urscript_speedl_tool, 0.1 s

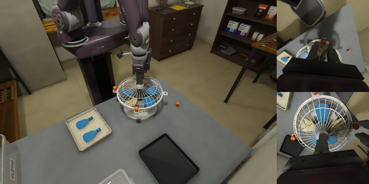R -2 443 558, 0 100 0, 12 0 99, 0. L 12 462 687, 0 100 0, 99 0 -12, 32. Base. Camera 632, -1 68 74, 100 2 0

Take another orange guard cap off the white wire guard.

speedl(in_tool([0.000, 0.000, 0.000, 0.00, 0.00, 0.00]), a=5) # right
rq_move(255) # right
speedl(in_tool([-0.003, 0.006, 0.039, 0.00, 0.00, 0.00]), a=5) # left
rq_move(168) # left
set_base([0.000, 0.000, 0.00])
